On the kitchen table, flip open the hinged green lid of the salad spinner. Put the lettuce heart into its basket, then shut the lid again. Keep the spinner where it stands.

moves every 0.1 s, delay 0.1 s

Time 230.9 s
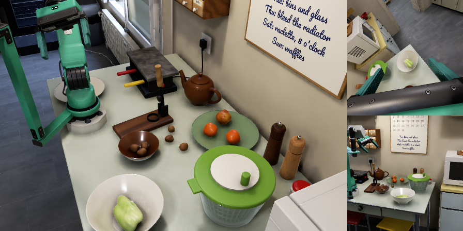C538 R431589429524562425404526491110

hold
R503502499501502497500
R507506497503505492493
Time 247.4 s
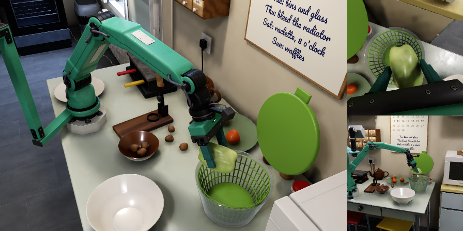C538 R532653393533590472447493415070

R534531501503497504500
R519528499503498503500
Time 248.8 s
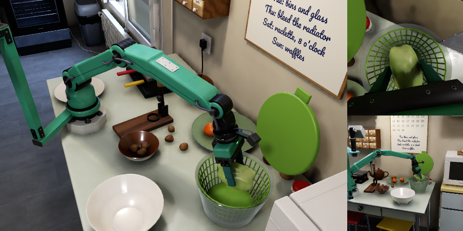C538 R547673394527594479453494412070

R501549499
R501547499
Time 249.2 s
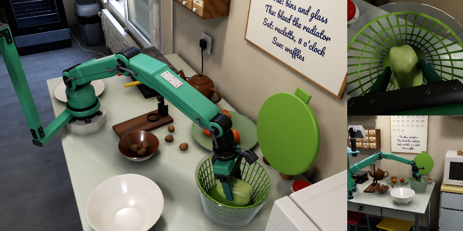C538 R548689393526594480453494412070

R500525500
R500518500500500500522
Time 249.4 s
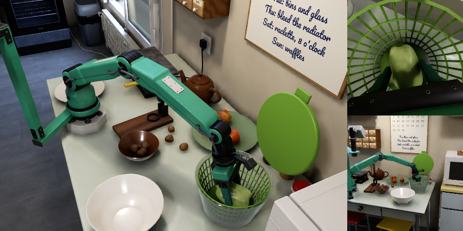C538 R548694394526594480453494412070

R500511500
R500505500
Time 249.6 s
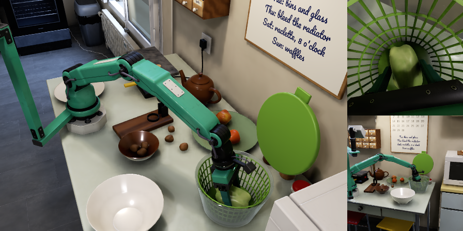C538 R548697393526594480453494412070

hold
hold
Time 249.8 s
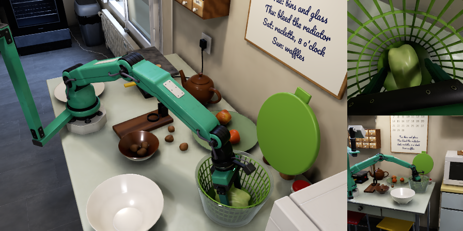C538 R548698394526594480453494412092

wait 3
R499491500
R499480501
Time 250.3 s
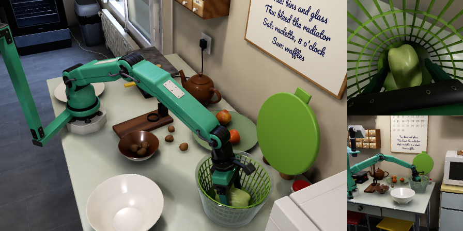C538 R548698393526594480453494412092

R498467502
R497457503
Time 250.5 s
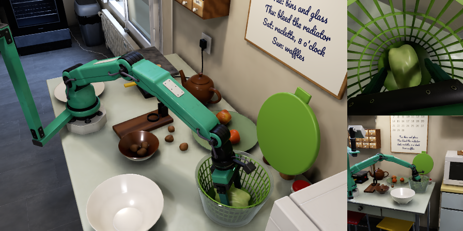C538 R548695394526594480453494412092

R496447504
R495437504500499500500
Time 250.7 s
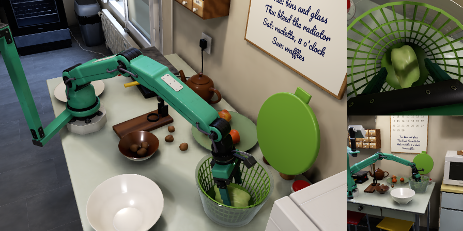C538 R547689394526594480453494412092

R497430506498494500500
R500426508495487500494
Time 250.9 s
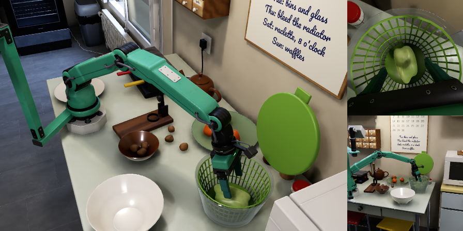C538 R546680395526594480453494412092

R505429512489474501500
R511433514484463501489
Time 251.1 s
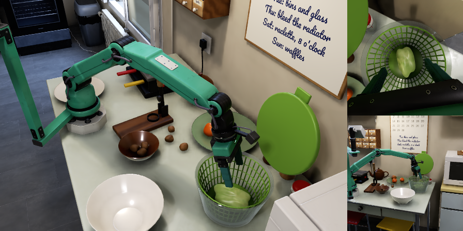C538 R546671395527594480456493411092

R515441516479456502500
R518448517476453502496
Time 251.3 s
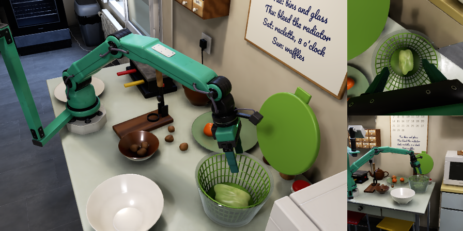C538 R547660397529593478469488406081

R519453517474452503500
R519456517473452504495
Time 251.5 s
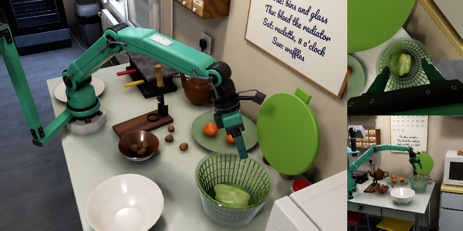C538 R550648400536590474500473404077

R520456517471452505500
R519456517470453505496
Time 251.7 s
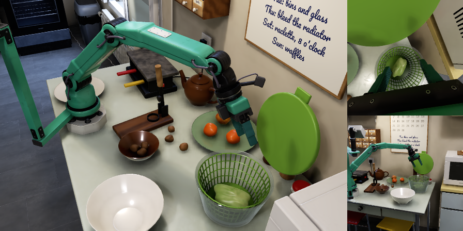C538 R553641403542586472525459412072

R520455518469454505500
R520456518468456506495
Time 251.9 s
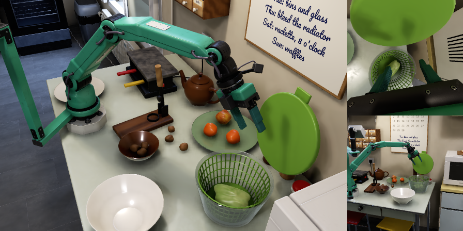C538 R556634406547583470547447430068

R519455518466457506500
R519456518465457506496
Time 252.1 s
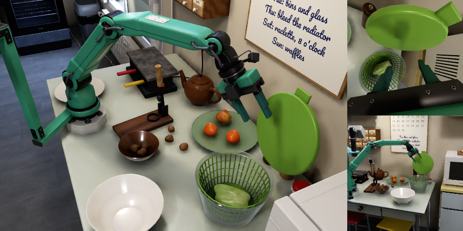C538 R559627408553579468564439454063

R520456518463458507500
R520457516462460507496
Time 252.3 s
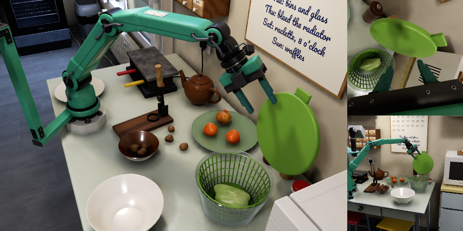C538 R562619411558574466574435482059

R522461515461461507500
R523466512460463507500
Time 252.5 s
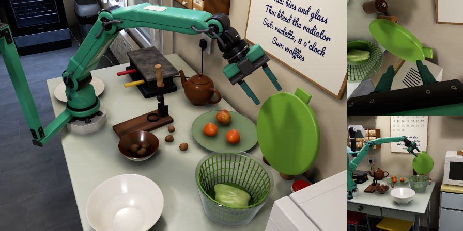C538 R566613414563570465577437513055

R525478506461467507500
R526491500464472506500
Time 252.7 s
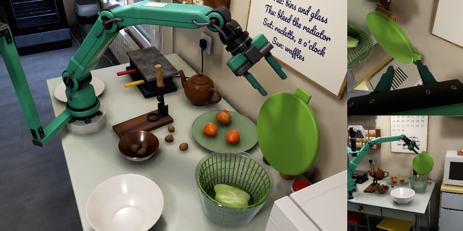C538 R568608416567566465575443535055

R523501495471479505500
R519506494478485504500
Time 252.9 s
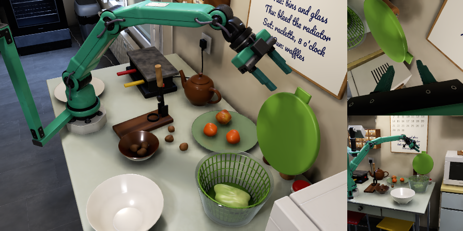C538 R573604417572559463566460564055

R512505495487491502500
hold
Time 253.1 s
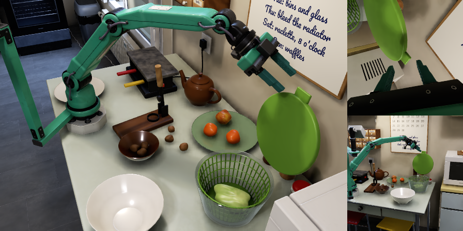C538 R577605416574556463560471575055

hold
hold
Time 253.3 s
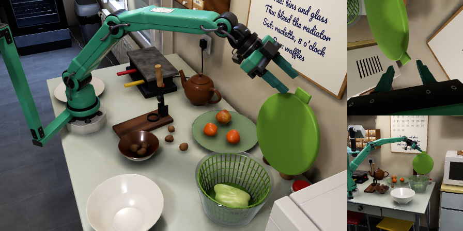C538 R578606415575555462558475578055

hold
R505504497500500500500
R511508494
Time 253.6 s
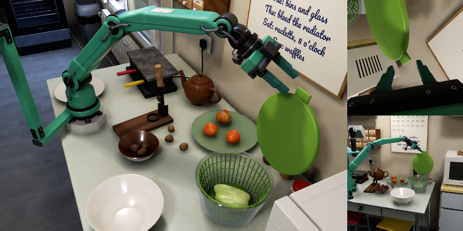C538 R578606415575554462557476579055

R517513491
R520516489499500501500
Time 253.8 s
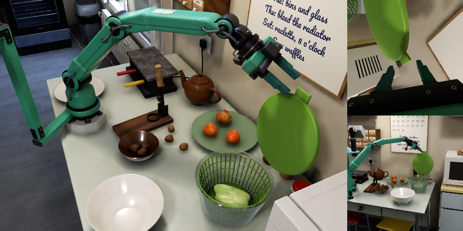C538 R579606414575554462557476579055

R519516488
R514514488
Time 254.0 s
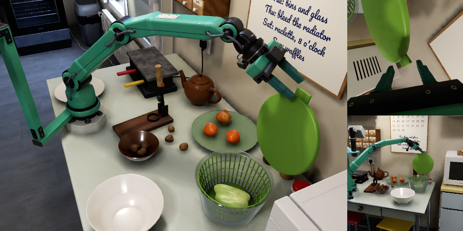C538 R583609413575554462557476579055

R503508489501502499500
R493503491503504498500
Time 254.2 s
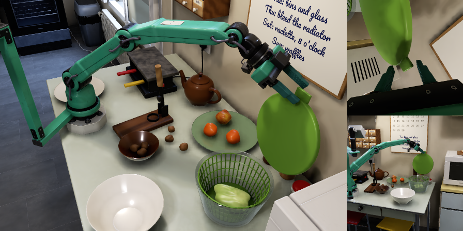C538 R585611411575555462557477579055

R483499491505506497500
R476498490507508497500
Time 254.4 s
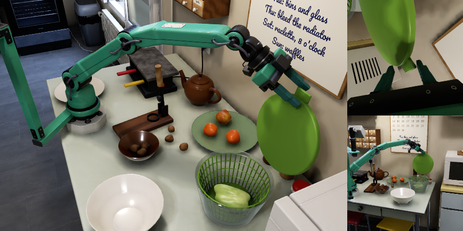C538 R585612409574554461558475578055

R470498489508509496500
R466499487509510496500
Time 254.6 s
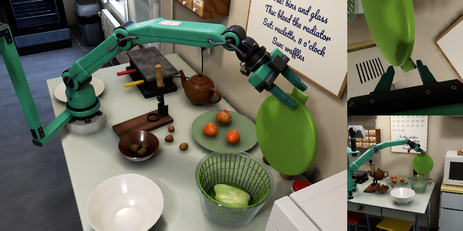C538 R583612408574554461560473575055

R460500485509512495500
R455503484510513495500
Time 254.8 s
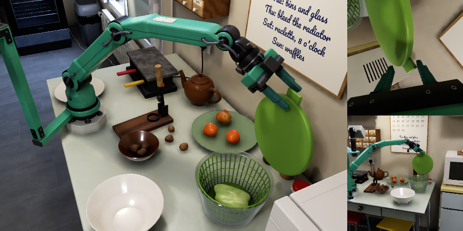C538 R578612406573555459563468571055

R449506483510514494500
R446509482511515494500
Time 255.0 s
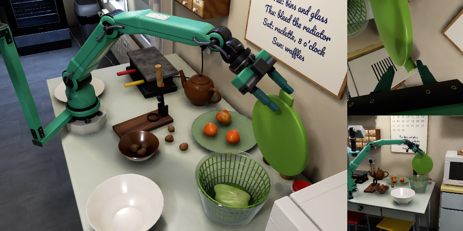C538 R570612403572555457567462563055

R444512483512516493500
R444515483513517492500
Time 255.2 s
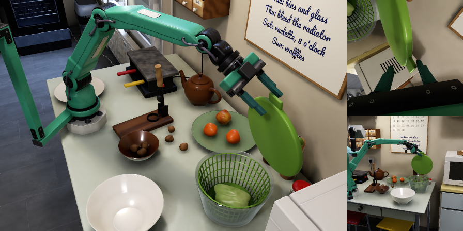C538 R564613401571555455570457557055

R446518484513518492500
R449522485513518491500
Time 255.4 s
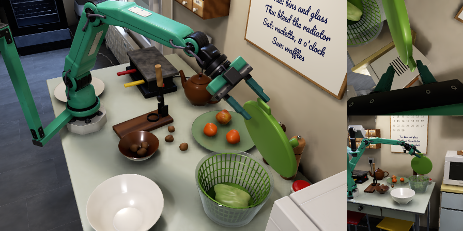C538 R555614399569555452573451548055

R452527484513518491500
R455532483513518490500
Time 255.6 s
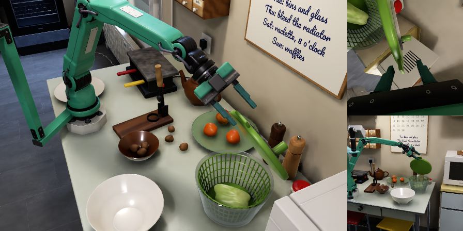C538 R546617396566555450574444537055

R459538482513518490500
R462543482513518490500
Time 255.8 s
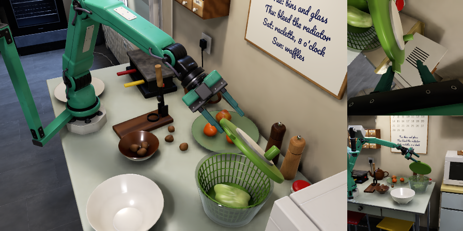C538 R537623393564555447574436522055

R465546483512517490500
R468549484512517490500
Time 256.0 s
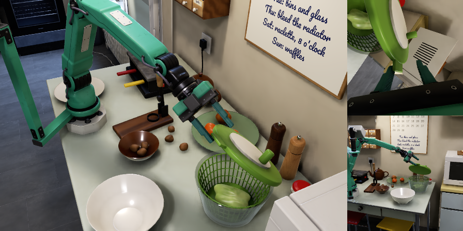C538 R531630390562556444572431510055

R472551485512517489500
R476552487513517488500
